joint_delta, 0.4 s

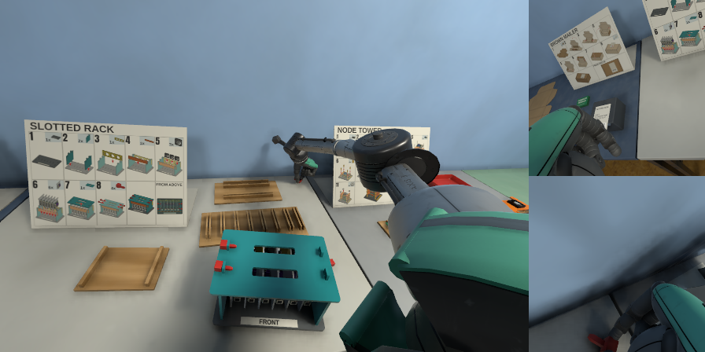R joints 97 57 -120 48 71 -62 91, 541 -654 822, 0 0 -100, 5 -100 0, 3, tips 14 34 124, 16 59 125, 7 43 69, -10 40 61, -21 40 56. L joints 96 101 -55 129 95 -84 30, 376 358 1125, -1 -1 -100, -100 0 1, 19, tips 15 -23 124, 15 -71 125, 7 -43 74, -10 -40 66, -21 -39 60. Torso joints 235. Base. Head -40 29. Camera 130 -59 1304, 60 -57 -57, -64 -76 9

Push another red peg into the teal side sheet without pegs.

R650674512830375433448497t502518494i503483494m500500496r500501496l500501497 L500500500499500500500501t500499500i500500500m500500500r500500500l500500500 B500500500 E501500
